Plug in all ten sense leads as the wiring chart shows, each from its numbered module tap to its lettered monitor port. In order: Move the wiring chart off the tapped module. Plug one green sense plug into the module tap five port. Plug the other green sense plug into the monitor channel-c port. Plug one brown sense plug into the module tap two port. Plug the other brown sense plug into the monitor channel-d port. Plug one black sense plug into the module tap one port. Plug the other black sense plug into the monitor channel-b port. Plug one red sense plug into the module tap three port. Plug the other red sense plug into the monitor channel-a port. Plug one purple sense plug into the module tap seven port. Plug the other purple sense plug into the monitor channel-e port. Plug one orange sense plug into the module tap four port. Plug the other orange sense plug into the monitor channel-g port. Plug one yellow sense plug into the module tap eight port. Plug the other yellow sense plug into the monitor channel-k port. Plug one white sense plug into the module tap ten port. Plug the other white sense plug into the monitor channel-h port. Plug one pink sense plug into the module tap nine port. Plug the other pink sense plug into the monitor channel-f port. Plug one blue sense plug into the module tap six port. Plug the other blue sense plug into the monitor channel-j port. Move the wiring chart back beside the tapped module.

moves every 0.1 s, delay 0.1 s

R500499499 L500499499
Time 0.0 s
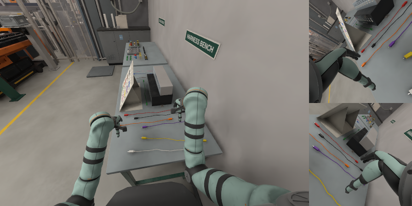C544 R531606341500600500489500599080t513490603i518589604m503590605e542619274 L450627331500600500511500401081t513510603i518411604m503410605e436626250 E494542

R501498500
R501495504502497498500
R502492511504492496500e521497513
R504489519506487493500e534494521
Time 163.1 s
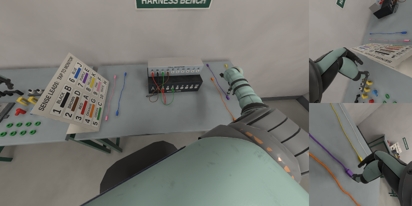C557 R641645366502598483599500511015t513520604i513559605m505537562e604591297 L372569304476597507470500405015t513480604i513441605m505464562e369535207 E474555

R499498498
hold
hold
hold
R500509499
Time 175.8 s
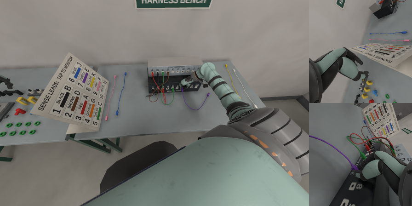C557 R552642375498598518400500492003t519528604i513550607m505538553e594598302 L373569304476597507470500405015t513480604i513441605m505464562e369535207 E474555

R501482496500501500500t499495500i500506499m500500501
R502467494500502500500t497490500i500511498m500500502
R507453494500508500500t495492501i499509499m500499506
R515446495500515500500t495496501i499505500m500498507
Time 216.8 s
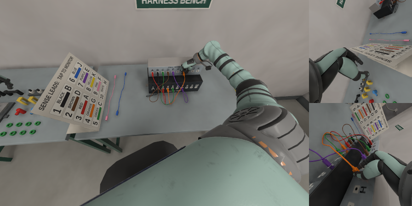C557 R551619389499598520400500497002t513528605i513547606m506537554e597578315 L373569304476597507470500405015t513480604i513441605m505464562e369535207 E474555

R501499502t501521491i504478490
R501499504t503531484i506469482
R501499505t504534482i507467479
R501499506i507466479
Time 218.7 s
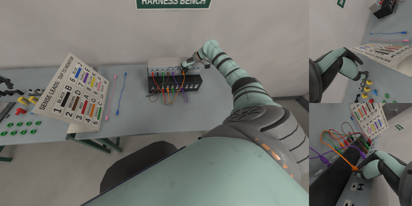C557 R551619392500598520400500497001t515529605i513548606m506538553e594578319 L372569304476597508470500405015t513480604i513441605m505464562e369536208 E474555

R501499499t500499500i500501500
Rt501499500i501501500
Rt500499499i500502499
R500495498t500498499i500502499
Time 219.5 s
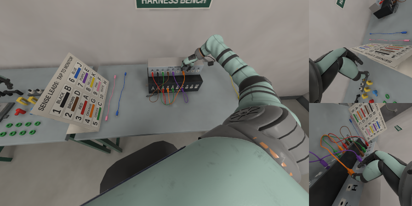C557 R552605385500598520400501497016t514519604i513559605m506536558e601572314 L373569304476597507470500405015t513480604i513441605m505464562e369535207 E474555

R503465473m500500505
R502477480t499501500
R501487488m500500502
R501494495
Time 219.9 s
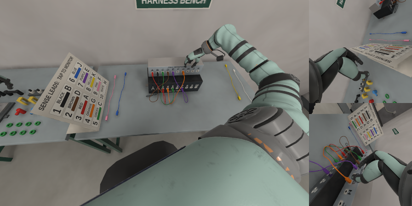C557 R553597378500598520400500497015t513520604i512559605m506536562e608565310 L372569304476597507470500405015t513480604i513441605m505464562e369535207 E474555

R500497498
hold
hold
hold
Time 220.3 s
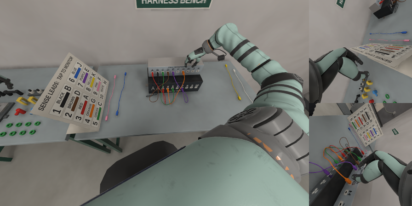C557 R553597378500598520400500497015t513520604i512559605m506536562e609564309 L373569304476597507470500405015t513480604i513441605m505464562e369535207 E474555

hold
hold
R501498499
hold
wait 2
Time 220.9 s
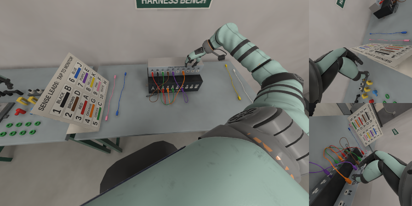C557 R553597378500598520400500497015t513520604i512559605m506536562e609564309 L373569304476597507470500405015t513480604i513441605m505464562e369535207 E474555

B499498501
B496494503
B491487507
B487480511
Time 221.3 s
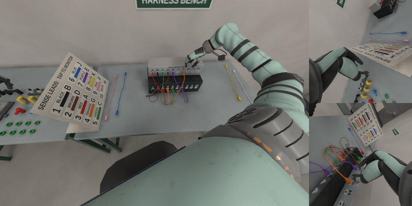C557 R554596378500598520400501497015t513520604i512559605m506536562e610564308 L373570304477597507470500405015t513480604i513441605m505464562e370535207 E474555

B483473514
B479467517
B475461521
B472456524
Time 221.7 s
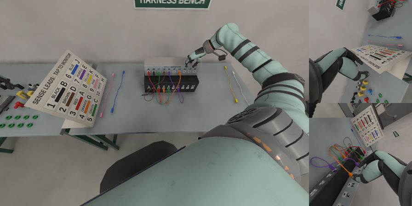C557 R553596378500598520400500497015t513520604i512559605m506536562e610564309 L373569304476597508470500405015t513480604i513441605m505464562e370535207 E474555

R501499499 B470452526
B468448528
B466445530
B464444530
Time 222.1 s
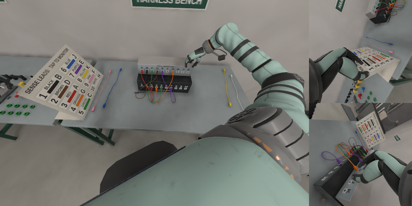C557 R553596378500598520400500497015t513520604i512559605m506536562e609564309 L373569304476597508470500405015t513480604i513441605m505464562e370535207 E474555

B463442531
B464441532
B464442531
B465444530
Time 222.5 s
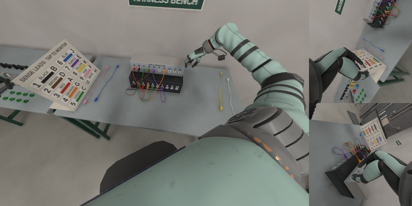C557 R553597378499598520400500497015t513520604i512559605m506536562e605564309 L372569304476597507470500405015t513480604i513441605m505464562e365535209 E474555

B466446529
B468449527
B470453525
B473457523
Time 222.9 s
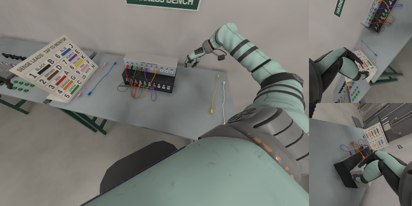C557 R552597378499598520400500497015t513520604i512559605m506536562e608564309 L372569304476597507470500405015t513480604i513441605m505464562e369535207 E474555

B477463520
B480469517
B484475514
B488481511
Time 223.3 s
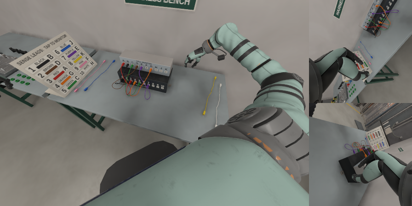C557 R552597378499598520400500497015t513520604i512559605m506536562e607564309 L372569304476597507470500405015t513480604i513441605m505464562e368535207 E474555

B492488507
hold
hold
hold
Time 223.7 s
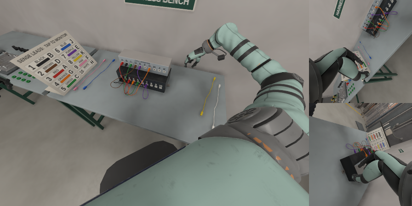C557 R552597378499598520400500497015t513520604i512559605m506536562e608564309 L372569304476597507470500405015t513480604i513441605m505464562e368535207 E474555

hold
hold
hold
hold
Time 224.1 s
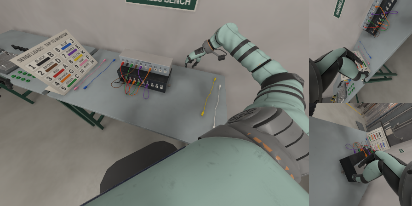C557 R553596378499598520400500497015t513520604i512559605m506536562e609564309 L373569304476597507470500405015t513480604i513441605m505464562e369535207 E474555

hold
hold
hold
E498500
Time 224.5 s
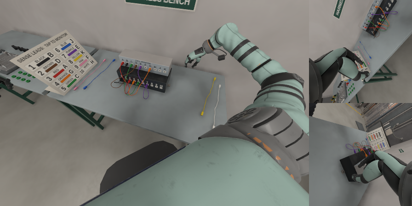C557 R553597378500598520400500497015t513520604i512559605m506536562e609564309 L373569304476597507470500405015t513480604i513441605m505464562e369535207 E474555

E483498
E456493
E430489
E419487
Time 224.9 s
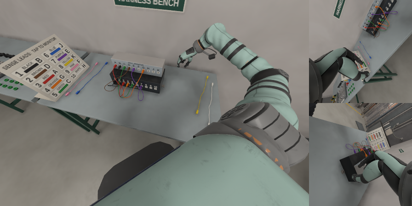C555 R530597384496598520402500482015t513520604i512559605m506536562e595565324 L363569283475597504485500401015t513480604i513441605m505464562e374536187 E465554

E431489
hold
hold
hold
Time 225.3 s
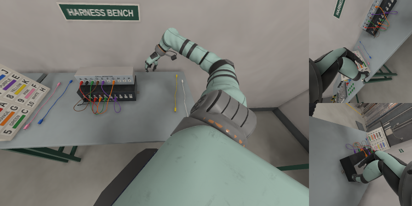C553 R493598386492598518409500460015t513520604i512559605m506536562e571566343 L354570249475597498508500400015t513480604i513441605m505464562e388537158 E452552

hold
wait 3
R501499499
R503504497502496498500
R507514494507487494500e500500500
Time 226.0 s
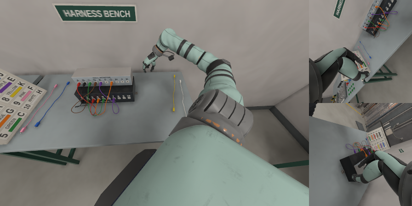C553 R492598386492598519409501458015t513520604i512559605m506536562e570566343 L354570248475597498509500400015t513480604i513441605m505464562e388537158 E451551

R511525491511477490500e499499501
R517534488513467486500e499499501
R524541485514456483500e500499500
R529545481512447482500e500498500
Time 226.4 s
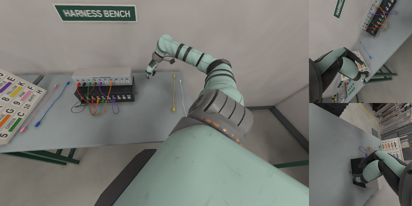C553 R500614381497593536445529422015t513520604i512559605m506536562e571565343 L354570248475597498509500400015t513480604i513441605m505464562e388537158 E451551

R534545478508441482500e501497500
R539543476503436483500e501499500
R542540474496434484500e500501500
R542534473490436485500e500499500
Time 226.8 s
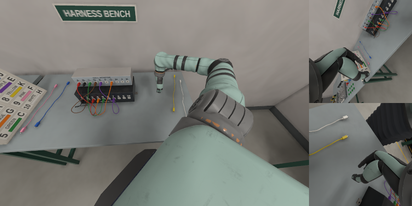C553 R514632373486592536527538412015t513520604i512559605m506536562e572565343 L354570248475597498509500400015t513480604i513441605m505464562e388537158 E451551

R542528473485441486500e501497500
R539522474482449487500e501499500
R534515477482458489500e502500499
R528509482484468492500e502499499
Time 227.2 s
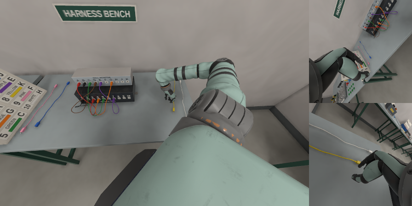C553 R534645359490599496594508467015t513520604i512559605m506536562e573564343 L354570248475597498509500400015t513480604i513441605m505464562e388537158 E451551

R519505487488479495500e500499500
R510502493494490497500
hold
hold
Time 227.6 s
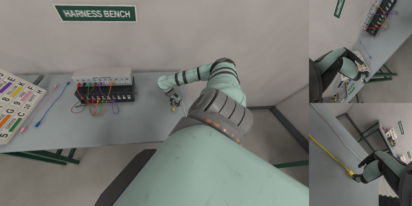C553 R539647355498599483599500486015t513520604i512559605m506536562e573564343 L354570248475597498509500400015t513480604i513441605m505464562e388537158 E451551

hold
hold
R500499499
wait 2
R499509497500499500500
R498518495500498500500
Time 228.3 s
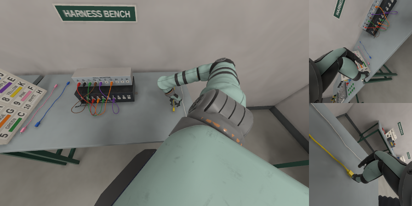C553 R539647355498599484599500486015t513520604i512559605m506536562e572566342 L354570248475597498509500400015t513480604i513441605m505464562e388537158 E451551

R499518496
R500513498
R501507499
R501502499
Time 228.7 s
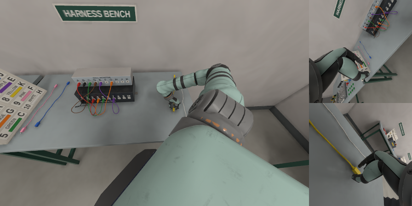C553 R538655354498599483599500487015t513520604i512559605m506536562e571571342 L354570248475597498509500400015t513480604i513441605m505464562e388537158 E451551

hold
R500499499
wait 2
Rt500504500i501494500
hold
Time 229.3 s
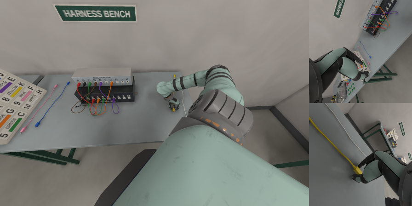C553 R538655354498599483599500487014t513521604i512559606m506536562e571571342 L354570248475597498509500400015t513480604i513441605m505464562e388537158 E451551

Rt500504500
Rt500504500i500494500
Rt500504500i500494500
Ri501494500
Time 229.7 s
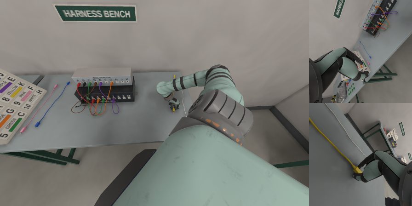C553 R538655354498599483599500487007t513525604i513553606m506536562e571571342 L354570248475597498509500400015t513480604i513441605m505464562e388537158 E451551

Rt500504500i501493499
Rt500504500i501493499
Rt500501500i500496499
Rt500505498i501493497m500500499
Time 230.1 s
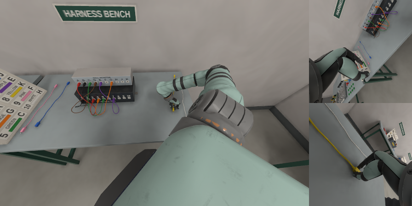C553 R538655354498599483599500487003t513527605i513549606m506536562e571571342 L354570248475597498509500400015t513480604i513441605m505464562e388537158 E451551

Rt501508497i502491496m500500497
hold
Rt501509498m500500497
Ri501492498m500500497
